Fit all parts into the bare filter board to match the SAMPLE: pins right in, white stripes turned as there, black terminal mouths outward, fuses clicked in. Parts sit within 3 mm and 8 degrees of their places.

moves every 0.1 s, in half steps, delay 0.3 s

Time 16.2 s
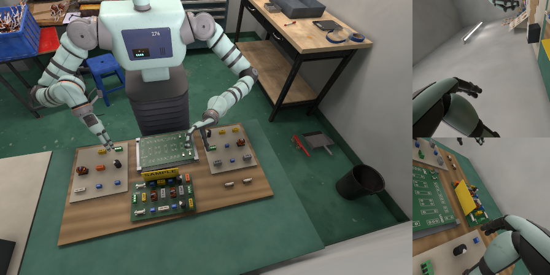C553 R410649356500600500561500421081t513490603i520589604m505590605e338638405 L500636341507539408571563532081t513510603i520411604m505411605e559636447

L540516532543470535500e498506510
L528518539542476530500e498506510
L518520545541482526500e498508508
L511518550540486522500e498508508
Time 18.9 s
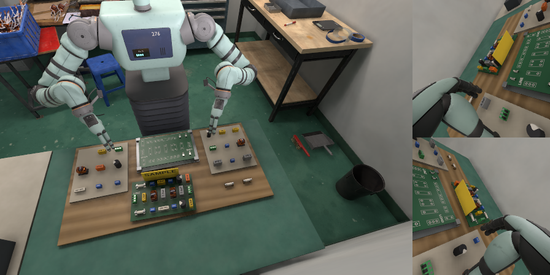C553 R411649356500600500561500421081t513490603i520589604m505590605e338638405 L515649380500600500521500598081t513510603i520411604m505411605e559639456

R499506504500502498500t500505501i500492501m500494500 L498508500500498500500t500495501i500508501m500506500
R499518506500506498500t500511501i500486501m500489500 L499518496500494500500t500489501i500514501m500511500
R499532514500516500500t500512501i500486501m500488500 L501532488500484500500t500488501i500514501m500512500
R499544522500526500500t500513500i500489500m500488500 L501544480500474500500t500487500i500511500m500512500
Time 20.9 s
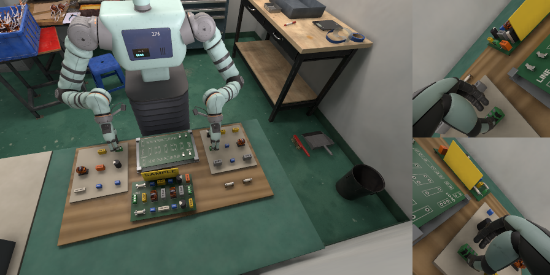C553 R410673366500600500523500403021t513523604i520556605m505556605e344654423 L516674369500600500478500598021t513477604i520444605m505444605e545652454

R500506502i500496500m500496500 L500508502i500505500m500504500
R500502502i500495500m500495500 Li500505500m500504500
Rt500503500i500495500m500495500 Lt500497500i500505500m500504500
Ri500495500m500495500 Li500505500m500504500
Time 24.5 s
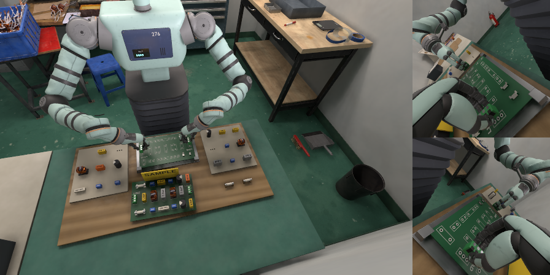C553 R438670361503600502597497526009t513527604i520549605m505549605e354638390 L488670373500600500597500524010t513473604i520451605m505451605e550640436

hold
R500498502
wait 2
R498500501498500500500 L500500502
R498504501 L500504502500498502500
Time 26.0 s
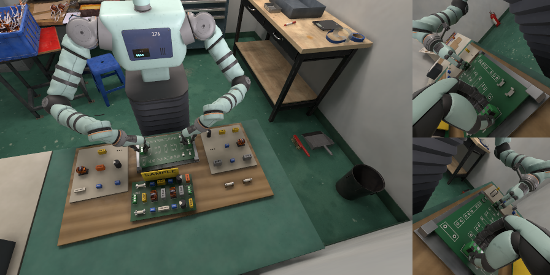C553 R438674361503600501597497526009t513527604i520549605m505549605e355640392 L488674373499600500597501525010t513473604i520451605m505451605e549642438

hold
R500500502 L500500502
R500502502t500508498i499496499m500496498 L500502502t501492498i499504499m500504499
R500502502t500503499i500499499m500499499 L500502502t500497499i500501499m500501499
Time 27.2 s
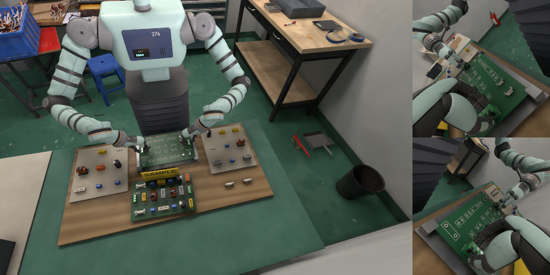C553 R438674361503600501597497526015t512524604i520552605m505551605e355640392 L488674373499600500597501525015t513476604i520448605m506448605e549642438

R452492479500554502500m500501500e457504535 L573484451500448500500
R446496475500562500500e454502539 L585492444500440500500
R444498475500566502500e458502540 L592496441500434500500
R442498474500568502500 L594502440499432498500
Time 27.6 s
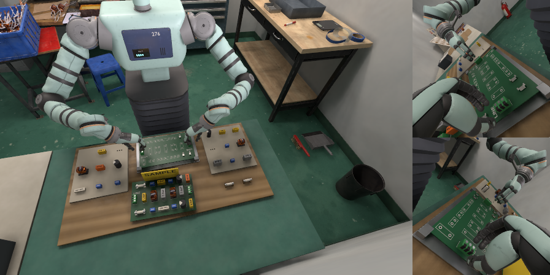C553 R433668359502600500600498507020t512522604i520555605m505555605e349637393 L496667368500600500591500541019t513477604i520445605m506445605e552638438

R442498474500568502500 L594506438499432498500
R440498474500568502500 L594510438499434498500
R443498472500568502500e487510528 L594516440499434498500
R443500472500568502500e497516524 L594520438499432498500
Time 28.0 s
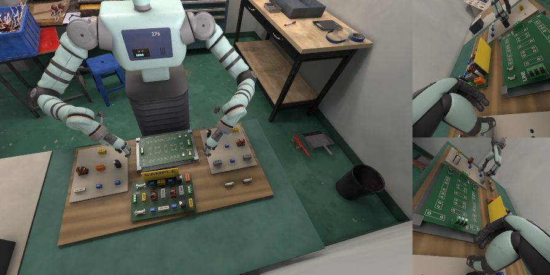C553 R421668353502600500591498458021t512522604i520556605m505556605e339637402 L515666355499600500561500579019t513477604i520445605m506445605e555636439

R442504474500566502500e500514518 L592522441499434498500
R450508478500558502500e505514513 L580520449499442498500
R459508482500548502500t500499500i500502500m500502500e510516509 L565518460499454498500
R474508490501532502500 L541514475499470498500
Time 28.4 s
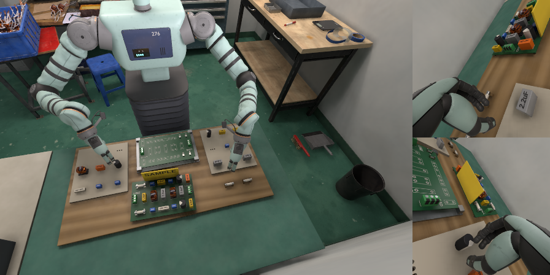C553 R408668346501600500558499418021t512522604i520556605m505556605e336639409 L536670341499600501515499599019t513477604i520445605m506445605e553635435

R488506497500516502500 L519508488499484498500
R496502499 L507502497
L501498502499498498500
hold
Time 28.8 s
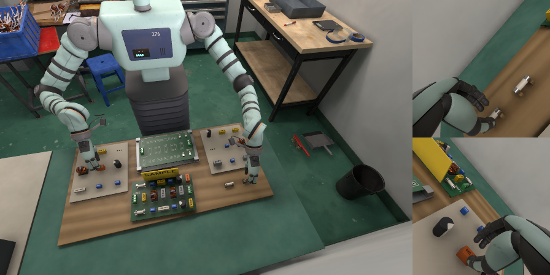C553 R399670342500600500525500403022t512522604i520557605m505557605e336642411 L551674331499600501480499598019t513477604i520445605m506445605e549634428

L500498502
R500500502
R501508502 L500506502
R501516502 L497514503500498500500
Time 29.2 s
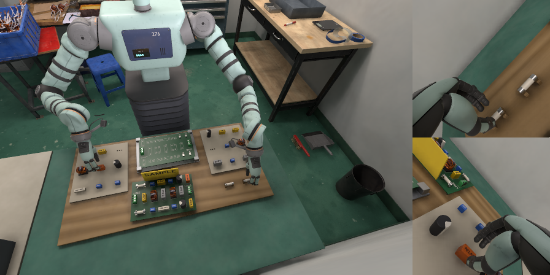C553 R398671342500600500522500403023t512521604i520558605m505558605e337642411 L552675331500600500477500597019t513477604i520445605m506445605e548634427

R500518502 L499518506
R500518502500498500500t500503500i500497500m500497500 L499516506t500497500i500503500m500503500
R500514502t500505500i500495500m500495500 L499512504t500495500i500505500m500505500
R500508502i500495500 L500508502t500495500i500505500m500505500
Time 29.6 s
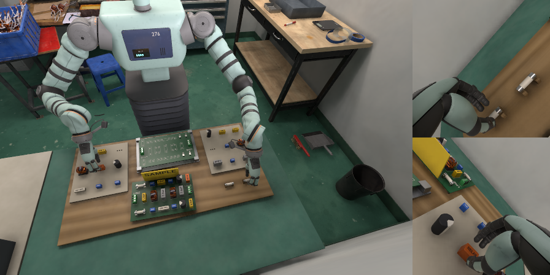C553 R398673342500600500523500403023t512521604i520558605m505558605e337643412 L551677331500600500477500597019t513477604i520445605m506445605e548635427

Rt500504500i500495500m500495500 Lt500495500i500505500m500505500
Rt500504500i500495500m500495500 Lt500495500i500505500m500501500
Rt500502500i500495500m500495500 Lt500495500i500506500
Ri500499499m500499499 Lt500498499i500502499m500502499
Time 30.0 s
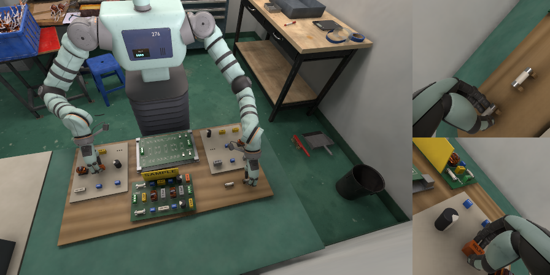C553 R398677342500600500523500403016t512525604i520553605m505554605e338644413 L551680331500600500476500597011t513473605i520449605m506449605e547636428

Rt501507498i499498499m500498498 Lt501494498i499503498m499505498
Rt502512496i499497498m500497497 Lt501490496i498505497m499507497
R500490502i499496498m500496498 L500492502t501489496
R500480502i499494498m500495498 L499482504i499506498
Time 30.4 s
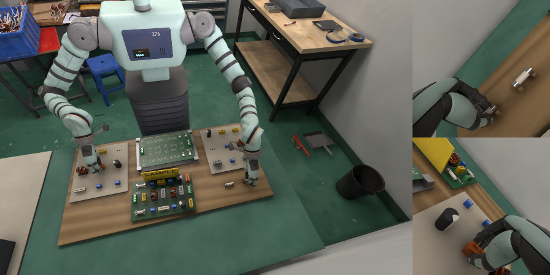C553 R398677342500600500523500403012t512525605i520550606m505550606e338644413 L551680331500600500476500597008t513471605i521452606m506450606e547636428

R500470502t501510497 L499468504t501492497m500504498
R499466504 L500464502t501493498i500504499m500503499
R499476504 L500476502
Li499504499
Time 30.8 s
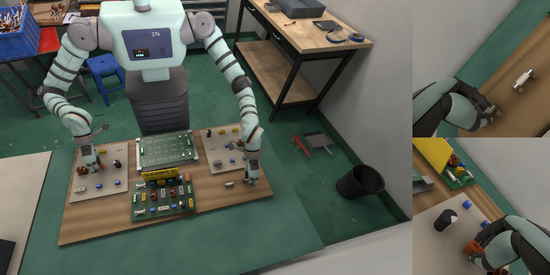C553 R398675342500600500523500403011t513528604i520551605m505551605e337643413 L551679331500600500476500597006t513470604i520451605m505451605e547636428

R500496500
hold
hold
hold
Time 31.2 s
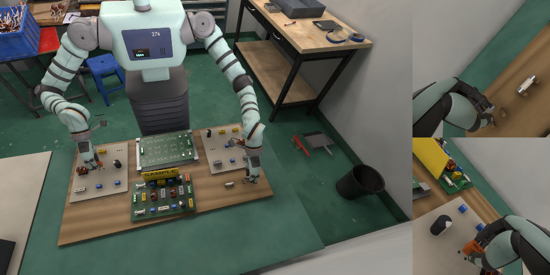C553 R398671342500600500523500403011t513528604i520551605m506551605e337642411 L551674331500600500476500597006t513470604i520452605m505451605e548634428

R505484503500496500500 L493484504
R511470505500488500500 L481472510
R525462506500472500500 L458472521
R541462509500456498500 L431478533
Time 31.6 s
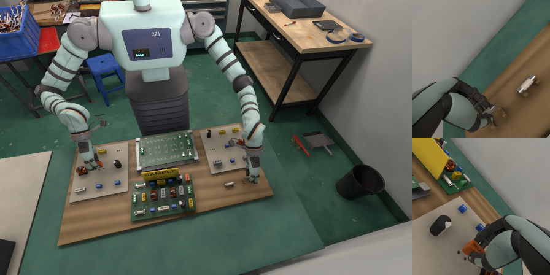C553 R398670342500600500524500403011t513528604i520551605m506551605e337642411 L551674331500600500476500597006t513470604i520452606m505451605e548634428

R555474511500442498500 L408488542500498500500t500491497i499505498
R563488512500432498500e520492468 L392494549t500490497m500504498
R567494513500430498500e529496464 L386498550t501489496i499506498m500505498
R569496512500428498500e536496459 L386498550
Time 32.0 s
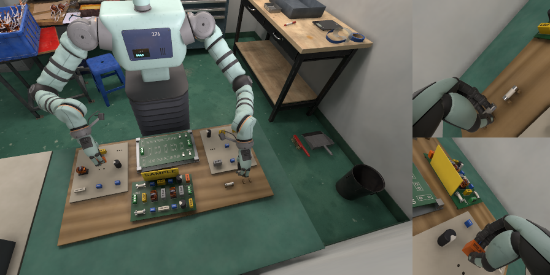C553 R406663343500600500548500412010t513528604i520551605m506551605e336638407 L539669336500600500476500597006t513470604i520452606m505451605e548637431

R569500512502428499500e543498457 L388498550
R567502513500428498500e551498456 L388500550501498502500t501490497
R569508514500428498500e559502456 L390498550
R567512513500430498500 L398498548
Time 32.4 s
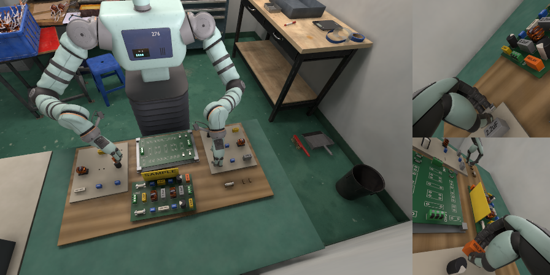C553 R420663345500600501586500450010t513528604i520551605m506551605e342636399 L515669347501600499475501597006t512470604i520452605m506451605e542645434

R559516512500438498500 L422502537
R549516509500450500500 L447506525
R533512508500468500500 L472512514
R517506506500484500500 L490512506
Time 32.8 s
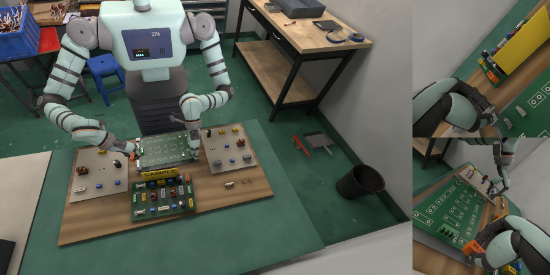C553 R435666348500600501600500502010t513528604i520551605m506551605e354636389 L492669357500600499474501597006t512470604i520452605m506451605e530653435

R505504503500494500500t500510497 L497508503
R501504502 L500504502
R500502502
R500502502 L500498502
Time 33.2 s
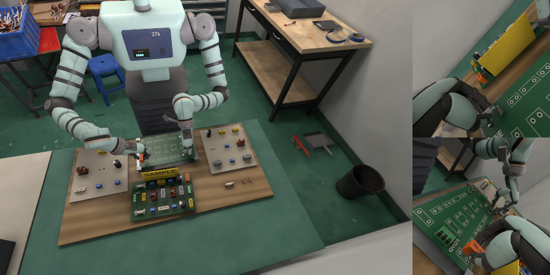C553 R441669349500600502597500523010t513528604i520551605m506551605e363636385 L487672359500600500474500597006t512470604i520452605m506451605e525655436

hold
hold
hold
R500500502 L500500502500496498500
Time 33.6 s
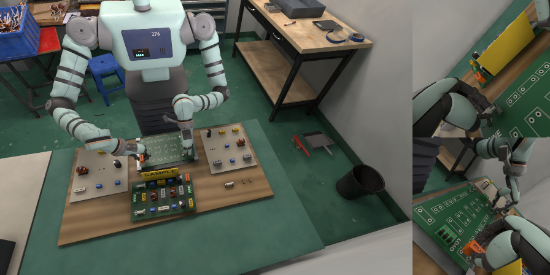C553 R441670349500600502597499523010t512528604i520551605m506551605e363637385 L487673359500600500474500597006t512470604i520452605m506451605e525655436

R499504504498502500500 L500504502500492498500
R499506504 L500506502
R500504502 L501506502
R501504502 L501504502
R501504502 L501504502t502492498i499504499m500504499
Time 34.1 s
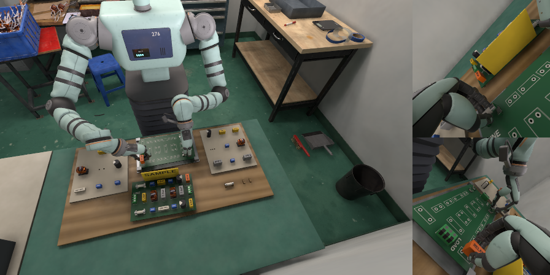C553 R441671349500600501597499523010t512528604i520551605m506551605e363637385 L486673359500600500472500596006t512470604i520452605m506451605e524656436

R500504502 Lt501497499i500501499m500501499
R500504502 Lt500501500i500499500m500499500
L500498502t500501500i500499500m500498500
Lt500502500i500498500m500498500
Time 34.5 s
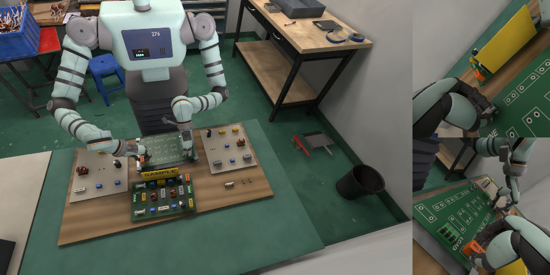C553 R441672349500600501597499522010t512528604i520551605m506551605e363638386 L487675359500600500471500596006t512470604i520452605m506451605e524656436

L500496502t500502500i500497500m500497500
L501494502t500503500
L501488502t500502500i500497500
L500484502t501497500i500503500m500503500
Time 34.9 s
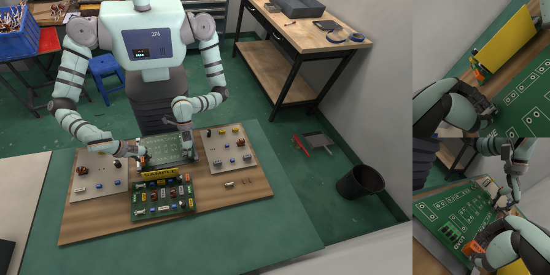C553 R441673349500600501597499522010t512528604i520551605m506551605e364638386 L487675359500600500471500596010t512472604i520450605m506449605e524656436

L500482502498506500500t501494500i500505500m500505500
L499482504498512500500
L499488504500510500500t500495500i500506500m499505500
Lt500495500i500506500m499505500
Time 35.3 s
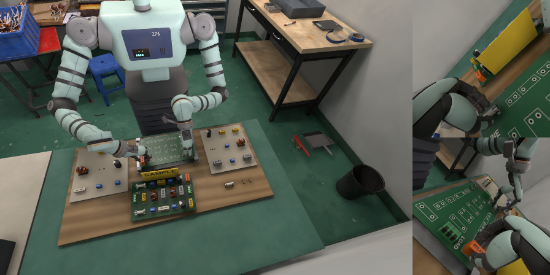C553 R441673349500600501597499522010t512528604i520551605m506551605e364638386 L486673359500600500472500596012t512473604i520449606m506449605e524656436

L501502502m500505500
L501508502t500496500m500503500
L500508502t500496499i499504499m500502499
L500510502t501491497i498505498m500504498
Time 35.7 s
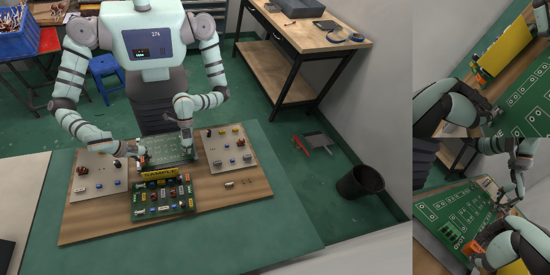C553 R441673349500600501597499522010t512528604i520551605m506551605e364638386 L486671360500600500477500597000t513467605i521456606m505455605e526655436

L500512502i498506498m500505498
L499512504t501494498i499505498m500504499
hold
hold
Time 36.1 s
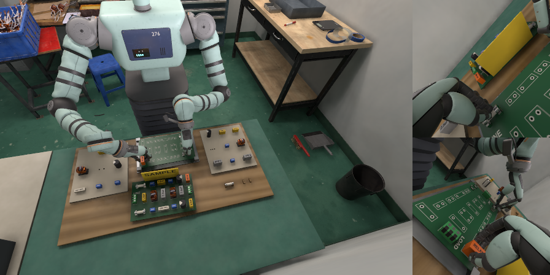C553 R441673349500600501597499522010t512528604i520551605m506551605e364638386 L487673359501600499477501597000t513464604i520458606m506456605e526655436

L499504504
L501500504
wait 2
R500500502 L504488501t501494498i499502499m499504498
R500502502t501508498i500496499m499496499 L513478495t501499499i500498501m499500499
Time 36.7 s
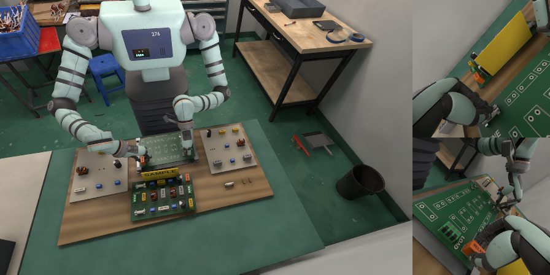C553 R441673349500600501597499522010t512528604i520551605m506551605e364638386 L487674359501600499477501597000t512464604i520460605m506456606e526655436

R501502502t500503500i500499500m500499500 L531472481t501506500i501491501m500493500
Rt500499500i500501500m500501500 L554472463t501511500i500487500m500488500e532472477
Rt500499500 L571482449t500511500i500487500e545464475
R500494502t500498500i500502500m500502500 L584494439e544462479
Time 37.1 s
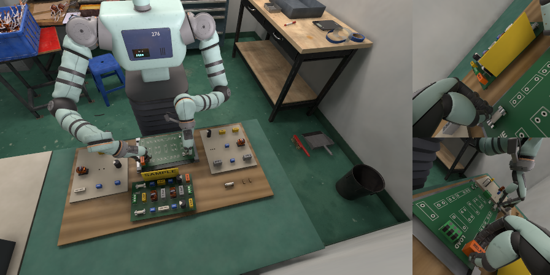C553 R441674349500600501597499522011t512527604i520551605m505551605e364639387 L489671358500600500477500597000t512465604i520459605m505457605e526655436

R500482502t500498500i500503500m500503500 L591502437t500504500e539462480
R497472503500502500500t500497500i500503500m500503500 L591508437
R488464506500512500500i500503500 L590514439
R477460509500522500500m500502500 L588516440
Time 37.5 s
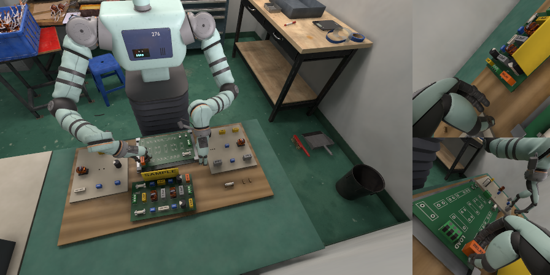C553 R441673349500600501597499522015t512525605i520553605m506553605e364639387 L505669346500600500477500597017t512475604i520446605m505446605e534648431

R458472515500538500500e449502527 L576516448
R443486518500552500500t501499500i500501500e434510546 L561514459
R434494520500562500500e430508556 L536510476
R430496521500566500500e430506562 L517506490
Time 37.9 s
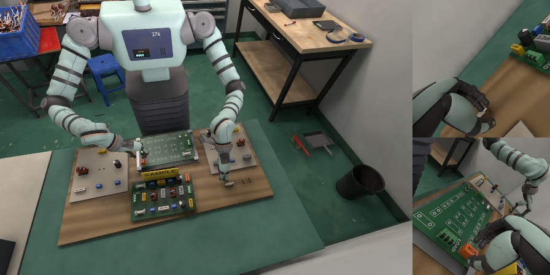C553 R438666350500600501600500510020t512523604i520556605m506556605e359636387 L525672332500600501477499597019t513476604i520445606m505445605e540640426

R429498523500566500500e438504564 L507502497
R430500521500566500500e446502564
R431502521500566502500e455504561
R431506521501566502500e465508562
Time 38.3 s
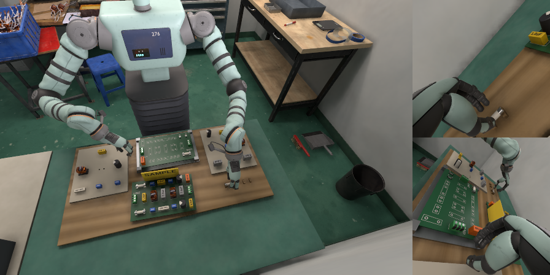C553 R423665354501600500593499462022t513522604i520557605m506556605e343638399 L532675326500600500477500597019t513477604i520445606m505445605e541636422

R431512521501566502500
R432516519500564502500
R441518517500556502500
R451516515500546502500
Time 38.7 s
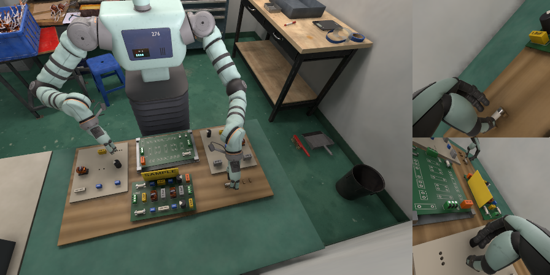C553 R407667358501600500562500421022t513522604i520557605m506556605e332639413 L532675326500600500477500597019t513477604i520445606m505445605e541636422

R469512511501530502500
R486510507501516502500
hold
R500500502
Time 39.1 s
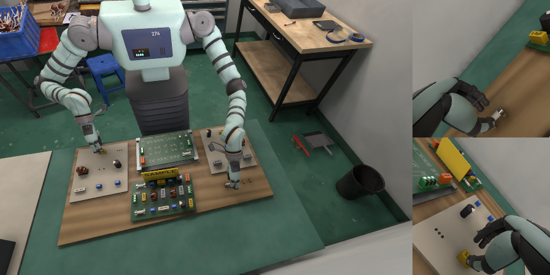C553 R395670362501600500527500404022t513522604i520557605m506556605e329641426 L532675326500600500477500597019t513477604i520445606m505445605e540636422

hold
hold
R500506500 L499506504
R500516500 L499514504500498502500
R502520500500498500500 L499518504
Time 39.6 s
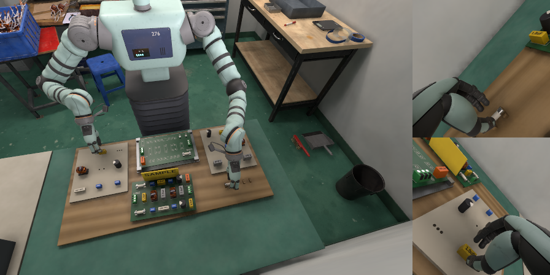C553 R394672362500600500523500403022t513522604i520557605m506556605e329642428 L532675326500600500477500597019t513477604i520445606m505445605e540636422

R500520500t500503500i500497500m500497500 L499516504500500500500t500498500i500504500m500502500
R500514502t500505500i500495500m500495500 L500510502t500495500i500506500m500504500
R500506502t500505500i500495500m500495500 L500506502m500504500
R501502502t500505500i500495500m500495500 Lt500496500i500506499m500504500
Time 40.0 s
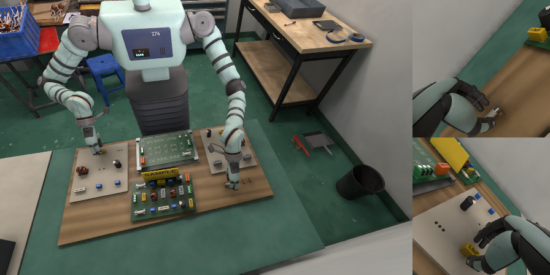C553 R394675362500600500523501403022t513522604i520557605m506556605e330643429 L532678327500600500476500597019t513477604i520445606m505445605e540637422

Rt500504500i500495500m500495500 Lt500496500i500501499m500504500
Rt500501500i500494500m500495500 Lt500496500m500499500
Rt500503499i500498499m500499499 Lt500499500i499501500m500500499
Rt500508497i499498498m499498498 Lt500496498i499505499m500502499
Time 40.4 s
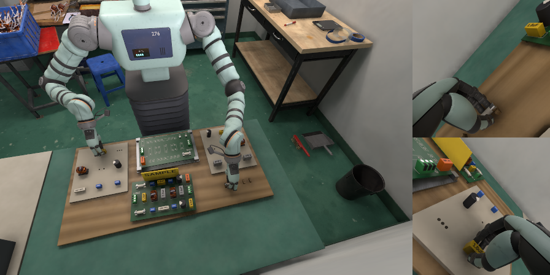C553 R394678362500600500524501403012t513527605i520552605m506551605e330644430 L532680327500600500477500597010t513472604i521450606m505449605e539637423

R500496502t501513496i499497498m499497498 Lt500494498i499506499m500504499
R500490502 L500490502
R500480502t501510497i499495499m500495498 L500482502t501493498m500504499
R500470502i499494498 L500470502m500503499
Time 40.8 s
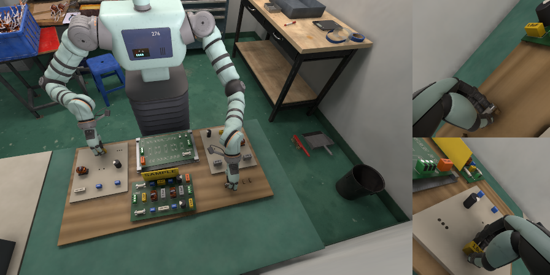C553 R394678362500600500524501403010t513527605i520549605m506550605e330644430 L532680327500600500477500597008t513471605i520451605m505449605e539637423

R500466502 L501464502t501494498i499503499m500502499
R500476502 L501476502
L500490502
R501496502
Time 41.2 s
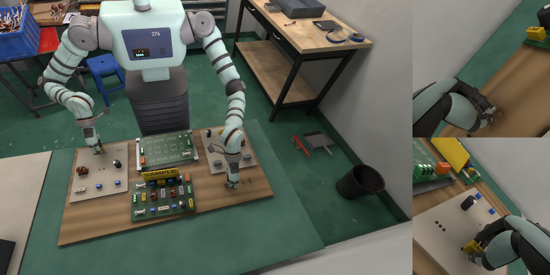C553 R394674361499600500523500403009t513529604i520550605m505550605e330643428 L532677327500600500477500597006t512471604i520452605m506451605e540637422

hold
hold
hold
R505486503498496500500 L494484509
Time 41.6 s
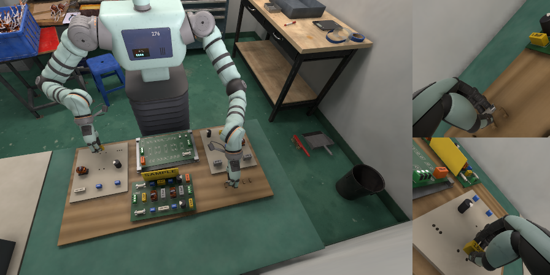C553 R394671362500600500523501403009t513529604i520550605m505550605e329642427 L532674327500600500477500597007t512471604i520452605m506451605e540636422

R511478505498488500500 L485472519
R524480510500472500500 L465472543500498500500
R542488514500456500500 L444478565500496500500t502493498m499503499
R553494518500442500500 L427488584500496502500t502492497i499504498
R561496520500434498500e506492466 L419496594501496502500t502491497i499505498m499504498
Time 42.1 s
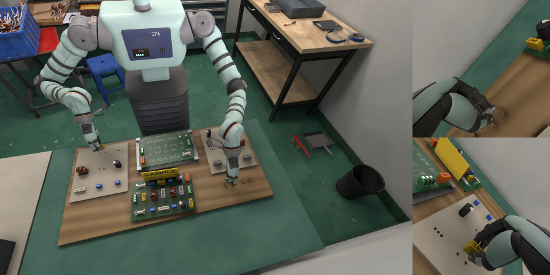C553 R396669362500600500531500405009t513529604i520550605m505550605e329641426 L529671330500600500476500597007t512471604i520452605m506451605e541637423

R565496521499430498500 L416498598502496500500e482544543
R567496520499428498500 L413498599502496500500t501491497e472544541
R567496520500428498500 L413498599501496502500m500503499e458546541
R565496521500428498500 L414500597501496502500e445548541
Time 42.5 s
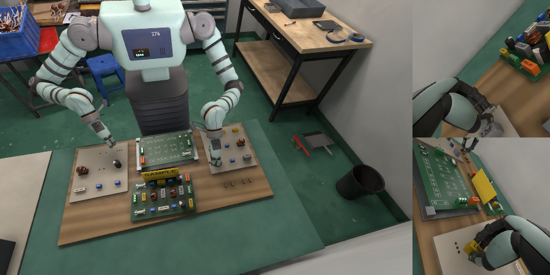C553 R408668366500600499569500428008t513529604i520550605m505550605e329638420 L513669348500600499473501596006t513470604i520452605m505451605e540646433

R567498522499428498500 L416500598502496500500e435548540
R565498521499430498500 L421498593502496500500e431544541
R557498519500438498500 L436500573502496500500e440532535
R550500516500448498500 L455506551
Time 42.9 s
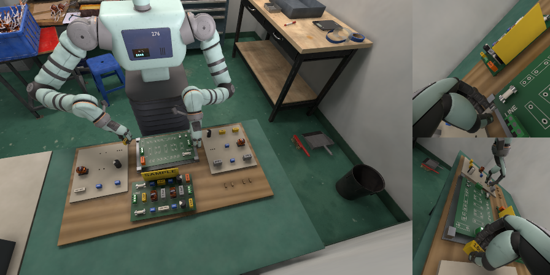C553 R422668370501600499597499475008t513529604i520550605m505550605e334637408 L494669370499600498470501596006t513470604i520452605m505451605e532656443

R535504510500466498500 L477512530
R517504506500482500500 L491514512t501493498
R507504506 L497512505502500500500t500494499i500504499m500502499
R501504502 L500506502
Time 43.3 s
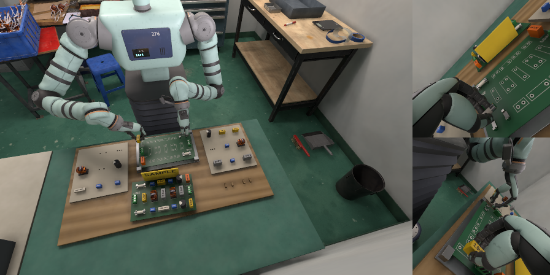C553 R434668373503600499598498518008t513529604i520550605m505550605e344637397 L481670384499600499468501595006t513470604i520452605m505451605e521663452

R500502502
R500502502
hold
hold
